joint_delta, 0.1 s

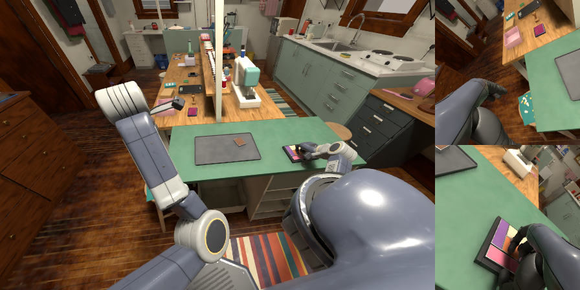R joints 92 36 -34 73 47 -68 -44, 348 -658 15, 10 -8 -99, 94 -31 12, 18, tips 17 24 107, 18 70 108, 6 45 63, -10 42 56, -22 42 51. L joints -63 71 43 91 -59 -98 -7, 509 -12 272, 0 0 -100, -100 0 0, 96, tips 15 12 123, 21 -106 124, 4 -106 125, -13 -107 122, -28 -104 102. Torso joints 550. Camera 105 -40 616, 63 -32 -71, -45 -89 0

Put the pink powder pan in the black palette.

R500502501502500497503501t499498500i499502500m500500501r500500501l501500500
